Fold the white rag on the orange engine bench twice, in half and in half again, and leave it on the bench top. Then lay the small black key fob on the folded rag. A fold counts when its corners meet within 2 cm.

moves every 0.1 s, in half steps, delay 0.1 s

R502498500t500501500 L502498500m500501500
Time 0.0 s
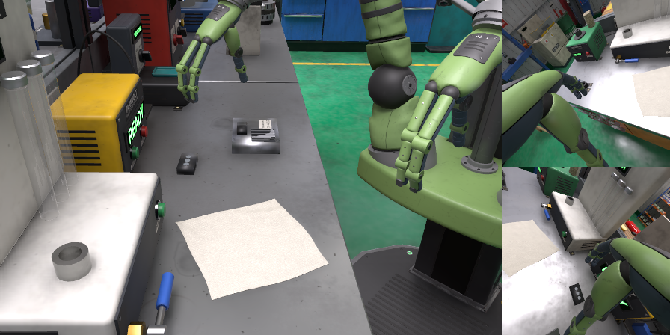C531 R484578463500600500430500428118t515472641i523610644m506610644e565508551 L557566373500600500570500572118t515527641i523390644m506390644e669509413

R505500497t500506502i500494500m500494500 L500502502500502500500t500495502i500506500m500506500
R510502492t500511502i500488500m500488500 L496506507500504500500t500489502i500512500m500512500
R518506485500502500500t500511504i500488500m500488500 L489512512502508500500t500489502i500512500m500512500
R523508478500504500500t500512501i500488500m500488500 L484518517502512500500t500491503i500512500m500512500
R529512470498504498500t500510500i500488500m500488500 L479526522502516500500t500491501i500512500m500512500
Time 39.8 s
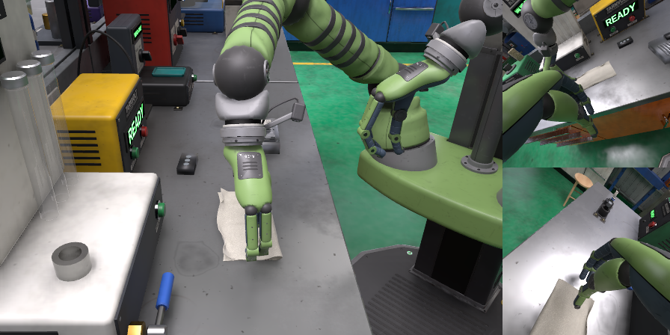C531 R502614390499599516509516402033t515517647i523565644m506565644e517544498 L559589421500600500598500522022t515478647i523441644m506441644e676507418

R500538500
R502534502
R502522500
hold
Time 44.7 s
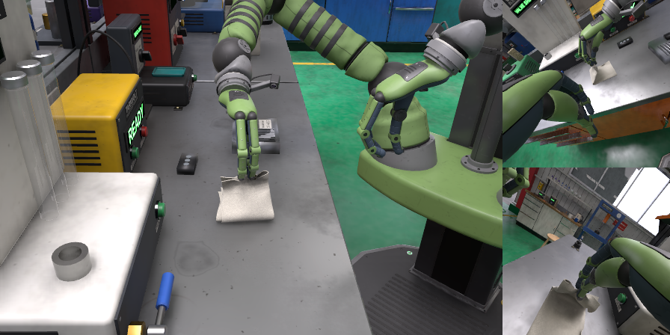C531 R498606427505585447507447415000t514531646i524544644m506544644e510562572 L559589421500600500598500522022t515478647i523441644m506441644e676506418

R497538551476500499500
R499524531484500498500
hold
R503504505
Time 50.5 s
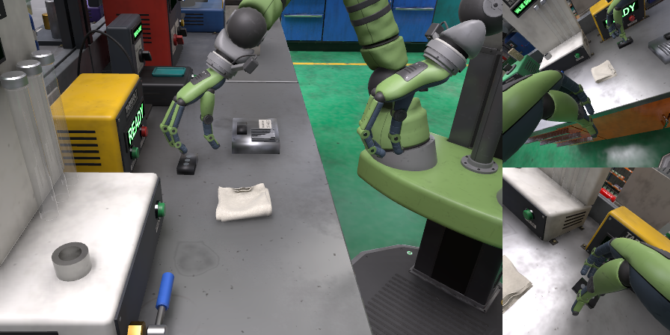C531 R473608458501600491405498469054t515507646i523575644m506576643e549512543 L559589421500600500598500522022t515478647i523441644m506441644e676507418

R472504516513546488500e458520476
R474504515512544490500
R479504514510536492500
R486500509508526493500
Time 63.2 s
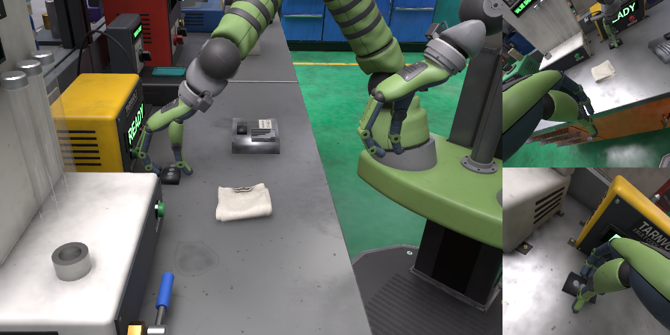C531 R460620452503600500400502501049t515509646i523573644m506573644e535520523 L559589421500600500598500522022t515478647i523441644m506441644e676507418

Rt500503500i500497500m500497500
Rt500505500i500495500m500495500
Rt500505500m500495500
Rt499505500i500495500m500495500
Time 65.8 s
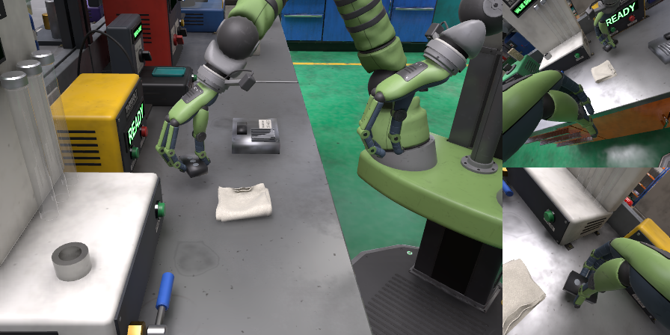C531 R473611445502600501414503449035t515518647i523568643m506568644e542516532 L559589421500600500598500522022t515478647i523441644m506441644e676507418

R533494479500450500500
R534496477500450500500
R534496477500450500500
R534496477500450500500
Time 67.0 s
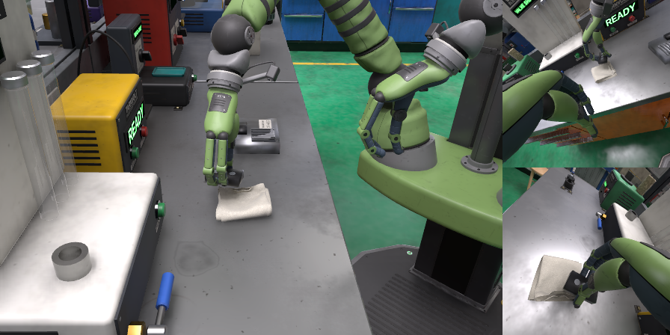C531 R489610434500600503481503402035t515517647i523568643m506568644e531523538 L559589421500600500598500522022t515478647i523441644m506441644e676507418

R529500482500452498500
R526512485500460498500
R523522487498470500500
R516532493498482500500
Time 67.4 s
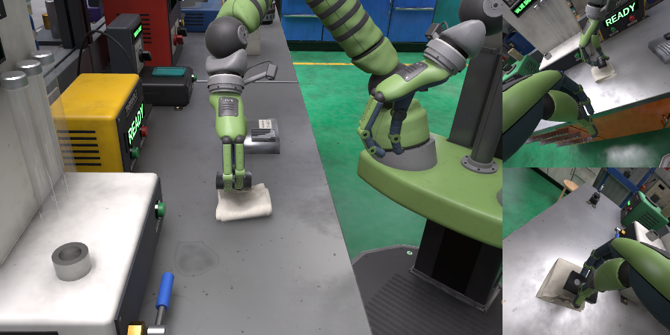C531 R493612431500600503505503400035t515517647i523568643m506568644e525528538 L559589421500600500598500522022t515478647i523441644m506441644e676507418

R511536498
R505536503
R503534505
R501522504
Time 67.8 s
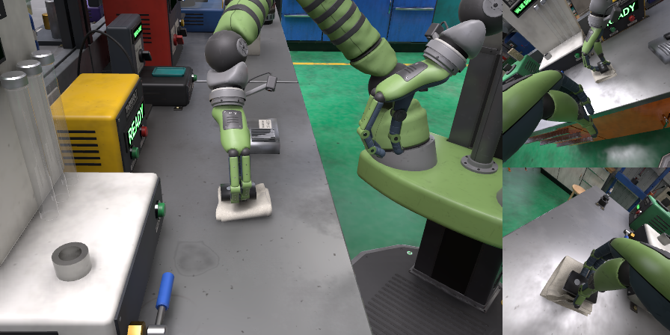C531 R494618431500600502509502400035t515517647i523568643m506568644e522530538 L559589421500600500598500522022t515478647i523441644m506441644e676507418

Rt500519500i499488497
hold
hold
hold
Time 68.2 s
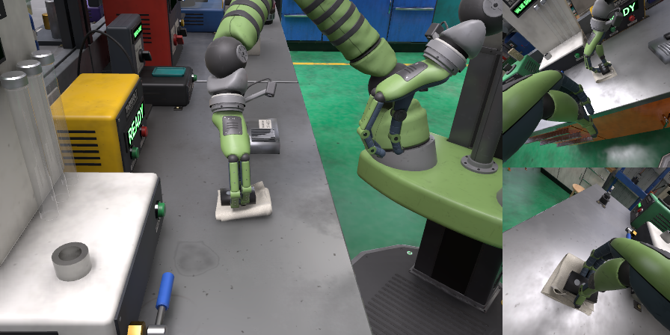C531 R494619431500600502509502400035t514518647i524567644m506568644e522531538 L559589421500600500598500522022t515478647i523441644m506441644e676507418

hold
hold
hold
R502498502
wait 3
Ri498488497
Rt501513501i498492498m499494498
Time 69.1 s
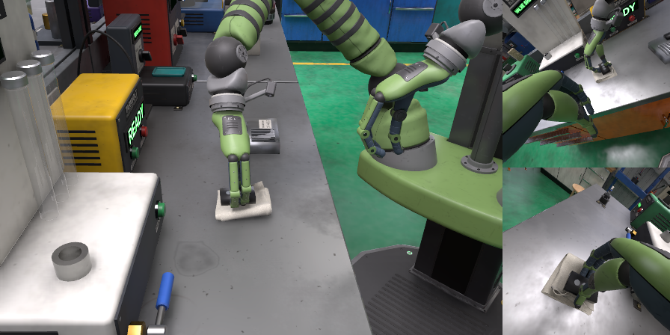C531 R494619431500600502509502400035t514518646i524567644m507568644e522531538 L559589421500600500598500522022t515478647i523441644m506441644e676507418

Rt501501501i499499499m500500499
Rt501493500i500504500m500503500
Rt501492499i500504500m500504499
Rt500493499i500504500
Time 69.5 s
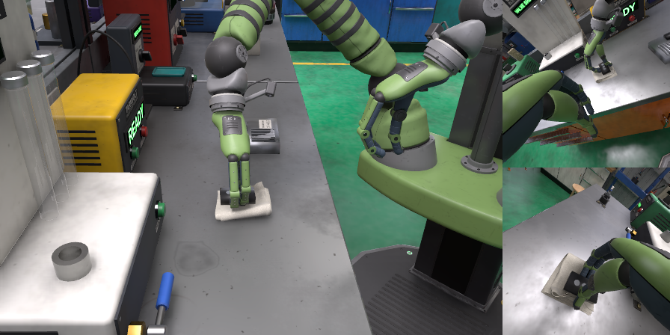C531 R494619431500600502509502400043t515512647i523570644m506571644e522531538 L559589421500600500598500522022t515478647i523441644m506441644e676507418

Ri500502500
Rt500499500
R502496500
R502482500t500501500
R502464500
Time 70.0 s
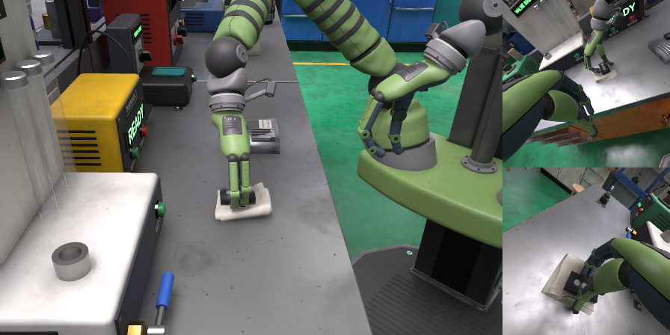C531 R494619431500600502509502400048t515509646i523572644m506572643e522531538 L559589421500600500598500522022t515478647i523441644m506441644e676507418

R507440506
R515422514
R532410530
R545406545
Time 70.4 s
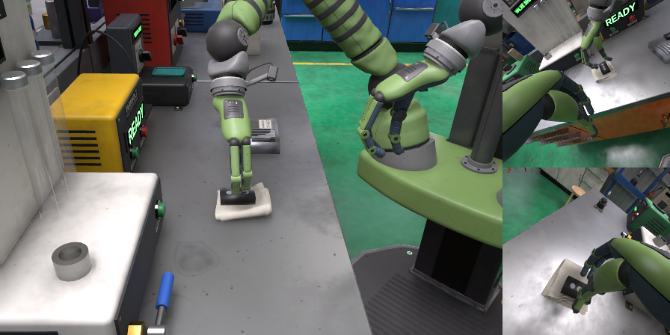C531 R496608433500600502509502400047t515510646i523572644m506572643e527526541 L559589421500600500598500522022t515478647i523441644m506441644e676507418

R554410553
R554420553
R546438543
R536456532
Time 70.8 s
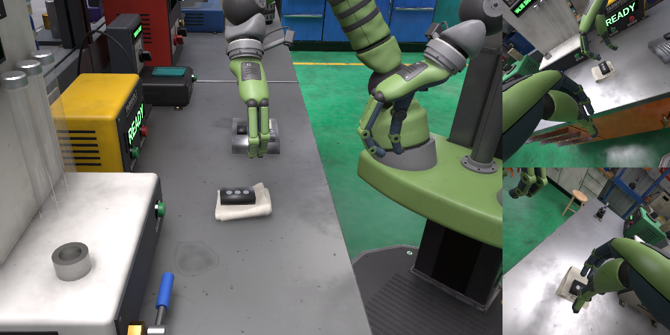C531 R504595441499600502509502400047t515510646i523572644m506572643e542517547 L559589421500600500598500522022t515478647i523441644m506441644e676507418

R522474519
hold
R505494503
hold
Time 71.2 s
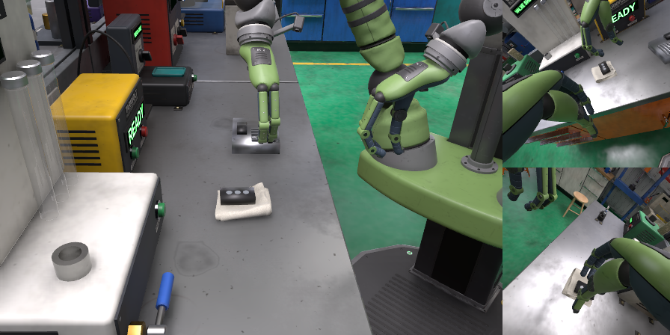C531 R506592444500600502509502400047t515510646i523572644m506572643e547514547 L559589421500600500598500522022t515478647i523441644m506441644e676507418

hold
hold
hold
hold
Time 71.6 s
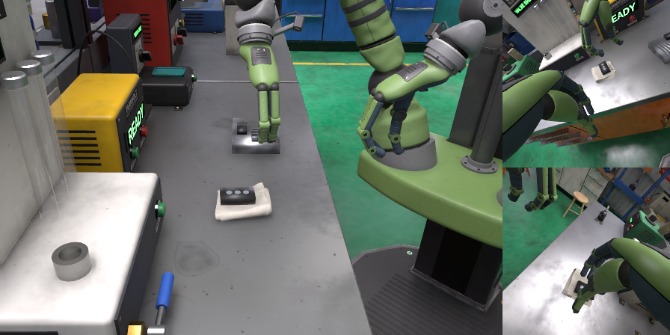C531 R506592444500600502509502400047t515510646i523572644m506572643e547514547 L559589421500600500598500522022t515478647i523441644m506441644e676507418

hold
hold
hold
hold
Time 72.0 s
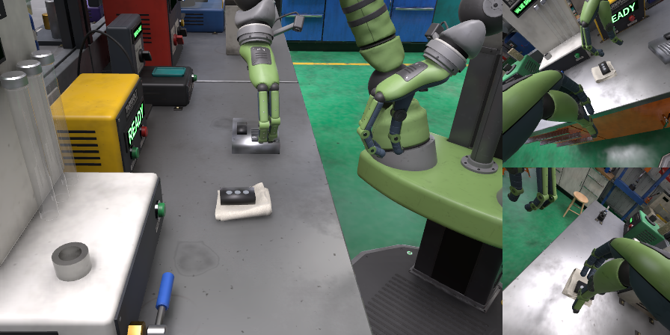C531 R506592444500600502509502400047t515510646i523572644m506572643e547514547 L559589421500600500598500522022t515478647i523441644m506441644e676507418

done
